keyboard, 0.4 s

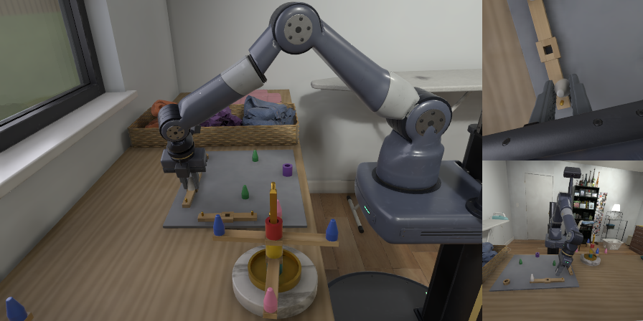R -166 461 804, 2 94 34, 100 0 -5, 21. Camera 524, -2 44 90, 100 5 0

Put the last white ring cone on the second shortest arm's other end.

> a8 f4 s16 x11
